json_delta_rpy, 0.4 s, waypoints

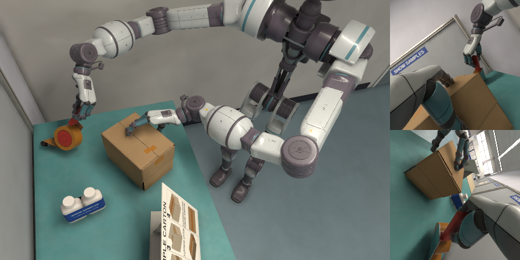R 739 -575 184, 54 -19 -82, 33 94 0, 10, tips 18 43 152, 29 77 155, 6 68 152. L 618 -313 162, 49 -31 -81, -69 44 -58, 119, tips 22 12 151, 29 -128 154, 6 -129 155. Base. Camera 1120 206 1137, -54 -29 -79, -60 79 11

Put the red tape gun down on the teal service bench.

{"right": {"position": {"x": -29.1, "y": 11.1, "z": -72.0}, "rotation": {"roll": 0.0, "pitch": -0.9, "yaw": 0.2}, "grip": 0.00, "thumb": {"thumb_x": 7.2, "thumb_y": 24.7, "thumb_z": -9.3}, "index": {"index_x": -0.6, "index_y": -25.6, "index_z": -10.7}, "middle": {"middle_x": 0.6, "middle_y": -4.3, "middle_z": -2.2}}, "left": {"position": {"x": 0.1, "y": 0.4, "z": -4.5}, "rotation": {"roll": 0.4, "pitch": 0.6, "yaw": 0.0}, "grip": 0.89, "thumb": {"thumb_x": -1.9, "thumb_y": -3.2, "thumb_z": 0.6}, "index": {"index_x": 0.0, "index_y": 0.2, "index_z": 0.1}, "middle": {"middle_x": 0.1, "middle_y": 6.1, "middle_z": 1.1}}}
